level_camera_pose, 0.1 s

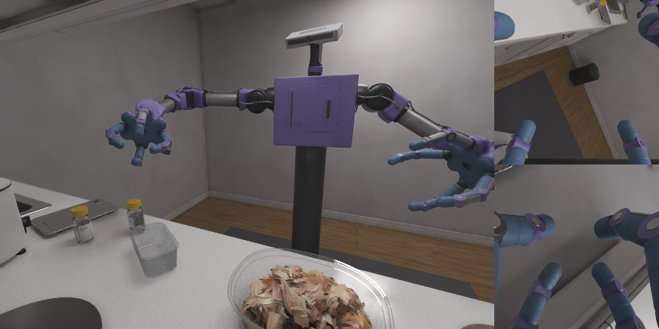R -285 98 579, 25 27 -93, 31 -93 -19, 62, tips 0 -43 179, 38 0 179, 0 39 179, -38 0 179. L 407 176 521, -95 29 6, -30 -93 -23, 159, tips 0 89 179, 89 0 179, 0 -89 179, -89 0 179. Camera 380, 0 25 97, 100 1 0
R429525395525527407531407481062t500500500i500500500m500500500r500500500 L602544380405529506470407477159t500500500i500500500m500500500r500500500

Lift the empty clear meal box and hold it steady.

R431525393520522404529406485055t500505500i499500500m500499500r501500500 L599544378403523505476406474159
